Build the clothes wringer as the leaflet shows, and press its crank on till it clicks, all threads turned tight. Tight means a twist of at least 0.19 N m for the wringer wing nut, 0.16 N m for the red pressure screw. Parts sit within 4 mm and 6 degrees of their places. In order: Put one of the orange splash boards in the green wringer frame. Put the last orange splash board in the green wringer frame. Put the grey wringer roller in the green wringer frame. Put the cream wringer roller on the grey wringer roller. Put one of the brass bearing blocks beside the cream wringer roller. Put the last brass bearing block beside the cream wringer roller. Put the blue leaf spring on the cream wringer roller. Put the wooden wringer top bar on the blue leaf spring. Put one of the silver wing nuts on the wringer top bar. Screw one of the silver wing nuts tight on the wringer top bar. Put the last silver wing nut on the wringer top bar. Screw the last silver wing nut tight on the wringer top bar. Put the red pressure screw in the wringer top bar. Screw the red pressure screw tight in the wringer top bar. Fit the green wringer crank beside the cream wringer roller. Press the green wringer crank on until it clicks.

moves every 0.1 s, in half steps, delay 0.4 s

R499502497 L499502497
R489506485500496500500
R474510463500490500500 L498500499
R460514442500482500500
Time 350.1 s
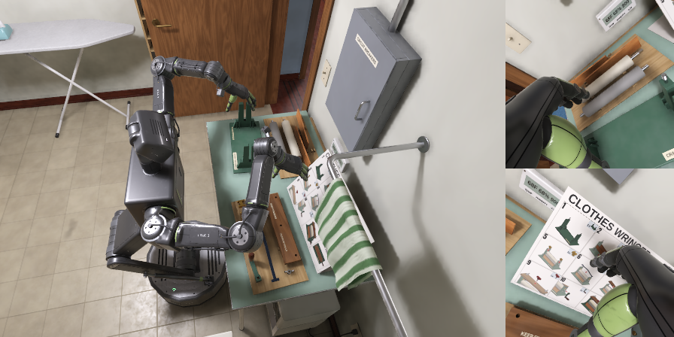C555 R545738408499600500599501512096t515488623i521606624m504606625r487607622l472604602e502718336 L497736497499600500401499489096t515512623i521394624m504394625r487393622l472396602e410710533

R449518426500478500500
R443522415500476500500
R437524408500472500500
R434524405500472500500
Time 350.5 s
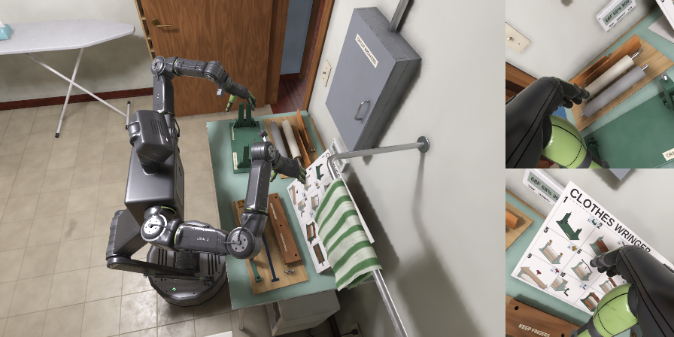C555 R541739403499600499599501517096t515488623i521606624m504606625r487607622l472604602e502719332 L497736497499600500401499489096t515512623i521394624m504394625r487393622l472396602e410710533

R434524405499472502500
R435524407501472503500
R435526407500472500500
R440524411500472500500
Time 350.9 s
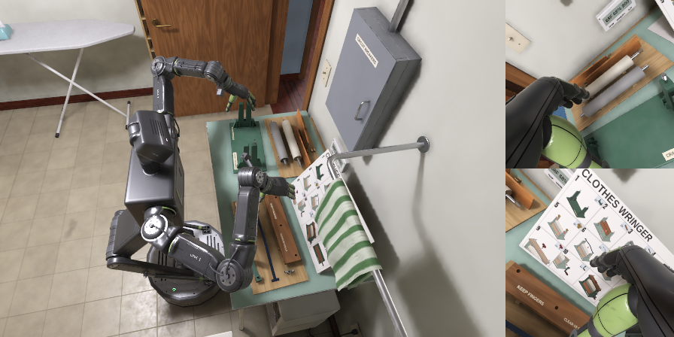C555 R529743385500600500594500535096t515488623i521606624m504606625r487607622l472604602e494726311 L497736497499600500401499489096t515512623i521394624m504394625r487393622l472396602e410710533

R444522417499474502500
R452518429499478502500
R461516444499484502500
R475510466499490502500
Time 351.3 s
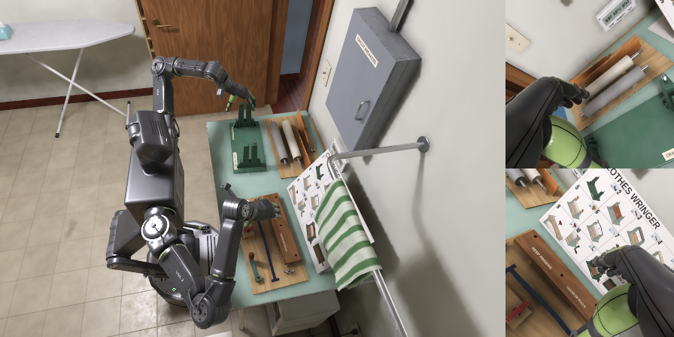C555 R516748368501600500586499552096t515488623i521606624m504606625r487607622l472604602e477734289 L497736497499600500401499489096t515512623i521394624m504394625r487393622l472396602e410710533

R491506485
hold
R502502501500500500500
hold
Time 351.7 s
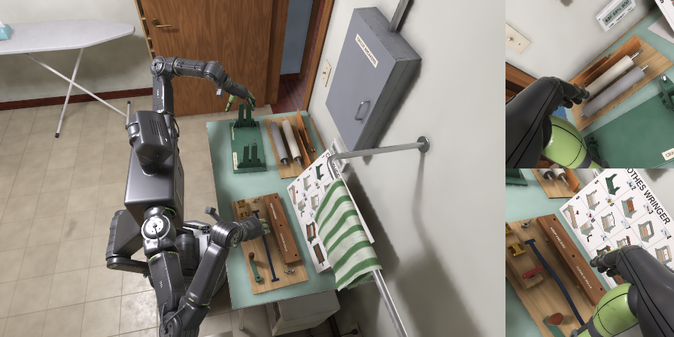C555 R505752351500600500576500565096t515488623i521606624m504606625r487607622l472604602e456739278 L496735497499600500401499489096t515512623i521394624m504394625r487393622l472396602e410710533

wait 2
L499502502
L497502507
L495500513498498499500e490508502
L490500518e486510503
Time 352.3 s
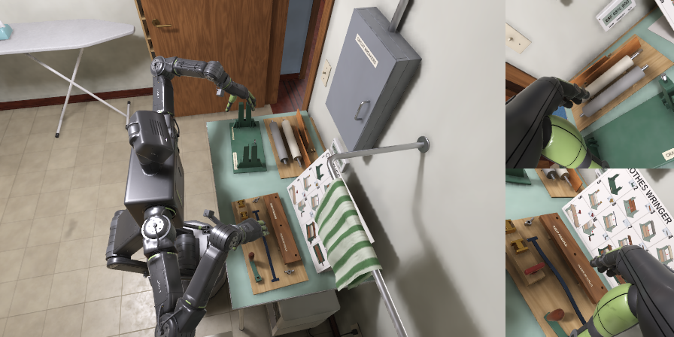C555 R504752351500600500575500566096t515488623i521606624m504606625r487607622l472604602e453739277 L496736497499600500401499489096t515512623i521394624m504394625r487393622l472396602e410710533

L489498521496498498500e482516506
L487500525496498498500e482520507
L486502527496498498500e480522507
L486502529494498498500e480526507
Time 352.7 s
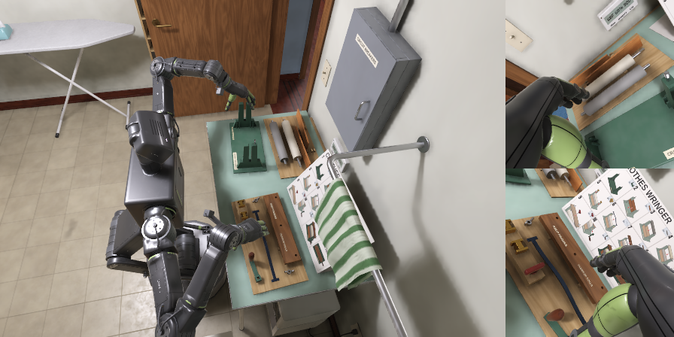C555 R504752351500600500575500566096t515488623i521606624m504606625r487607622l472604602e453739277 L496735499500600499401500488096t515512623i521394624m504394625r487393622l472396602e409711533

L486504529494498499500e483530508
L485506526494500499500e487534510
L487508525492502499500e490536509
L488508523493506497500e490540509
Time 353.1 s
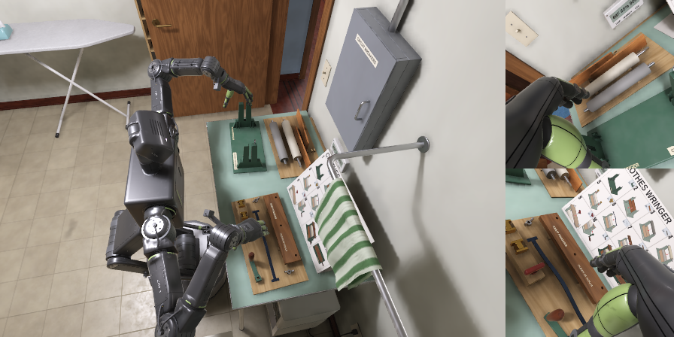C555 R504752351500600500575500566096t515488623i521606624m504606625r487607622l472604602e453739277 L493735504501600496401501487096t515512623i521394624m504394625r487393622l472396602e405715534

L490510518492508499500e496542509
L493512512492508499500e503538508
L497514507494510499500e509538508
L500512504494514498500e514538508
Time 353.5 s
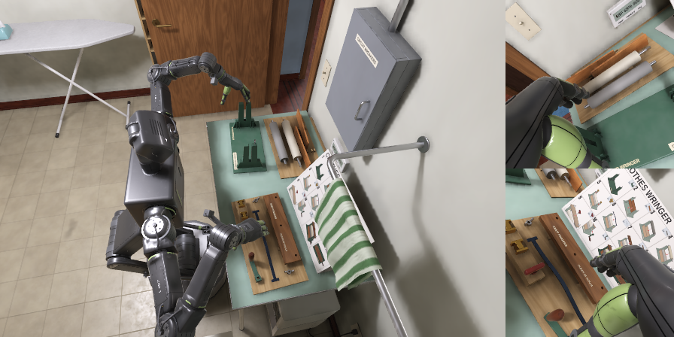C555 R504752351500600500575500566096t515488623i521606624m504606625r487607622l472604602e453739277 L490736510502599490401501488096t515512623i521394624m504394625r487393622l472396602e402722537

L503512499496516498500e518534508
L508508492496518498500e525532508
L510506487498520499500e533526505
L512504483500520500500e535522504
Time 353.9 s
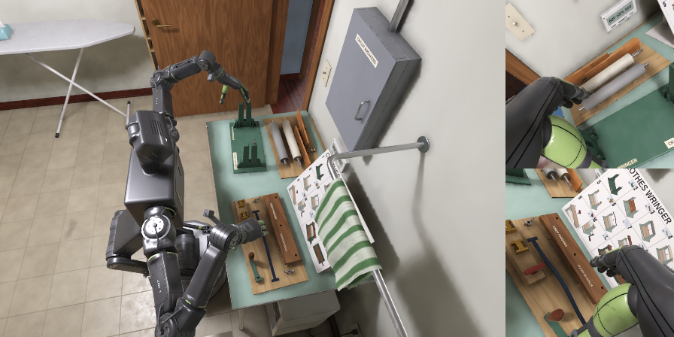C555 R504752351500600500575500566096t515488623i521606624m504606625r487607622l472604602e453739277 L489738512503599484400502495096t515512623i521394624m504394625r487393622l472396602e403731538

L514502482501522498500e538518503
L515498480503522497500
L514496478505520498500
L512492477507520499500
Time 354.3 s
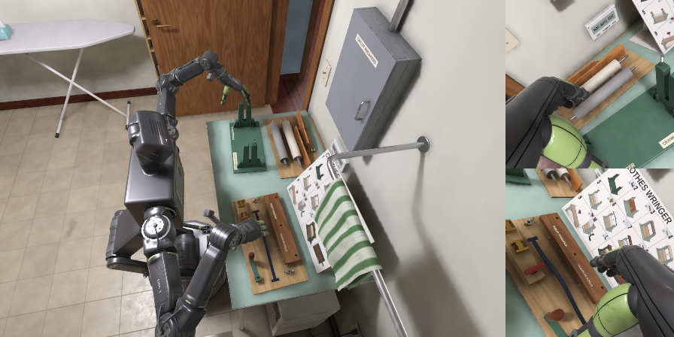C555 R504752351500600500575500566096t515488623i521606624m504606625r487607622l472604602e453739277 L491739510502598482400503509096t515512623i521394624m504394625r487393622l472396602e408738540

L511490479509520499500
L511490479509518499500
L509490480509516499500
R498502499 L508488482510516498500
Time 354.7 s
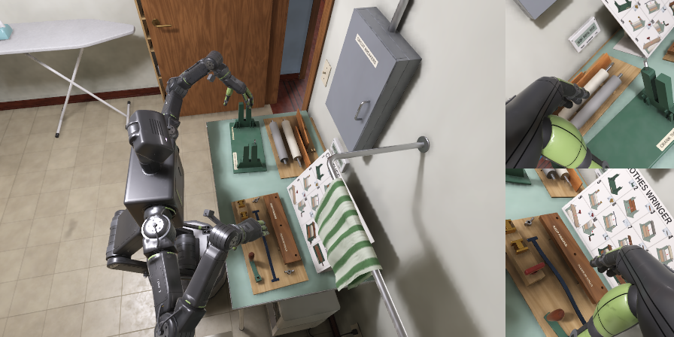C555 R504752351500600500575500566096t515488623i521606624m504606625r487607622l472604602e453739276 L493738506501599484403504523096t515512623i521394624m504394625r487393622l472396602e419743540

L506490485510514498500
L504490486509512499500
L503492488506508501500
L503494493506506501500
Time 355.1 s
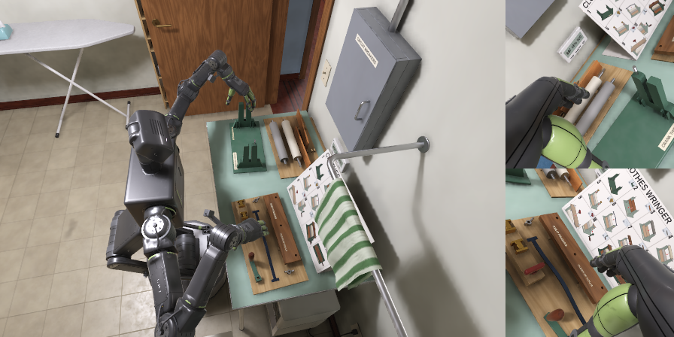C555 R504752351500600500575500566096t515488623i521606624m504606625r487607622l472604602e453739276 L496736502500600490407503536096t515512623i521394624m504394625r487393622l472396602e432746539

L502496494504506500500
L500496496503504499500
L499498497503502499500
hold
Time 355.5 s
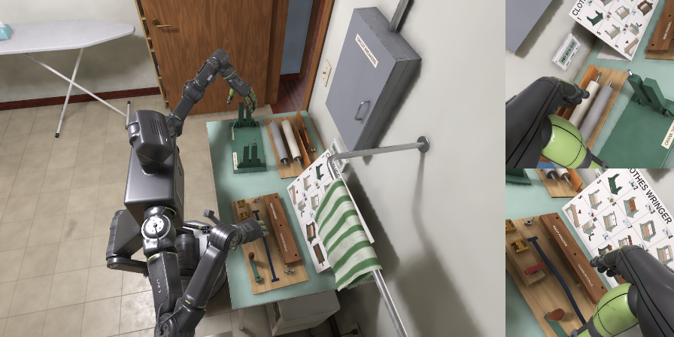C555 R504752351500600500575500566096t515488623i521606624m504606625r487607622l472604602e453739276 L497733499500600497411501545096t515512623i521394624m504394625r487393622l472396602e439746537

hold
hold
hold
L498504499
